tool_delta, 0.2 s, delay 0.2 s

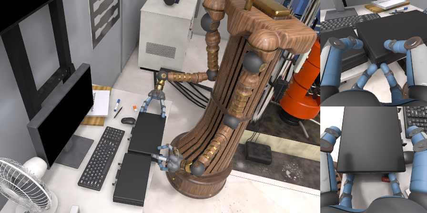R 83 1311 1361, -18 69 -70, -66 45 60, 170, tips 0 -110 179, 110 0 179, 3 80 186, -90 -13 184. L 127 1336 997, -78 35 52, 19 -66 73, 48, tips 0 49 179, 49 0 179, -19 -18 164, -46 -4 179. Camera 1407, 7 67 74, 99 -10 0

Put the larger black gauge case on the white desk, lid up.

R515491448501500501525t500500500i500500500m497529494r482512496 L506516448500501499529t500499500i500500500m514470514r498504499
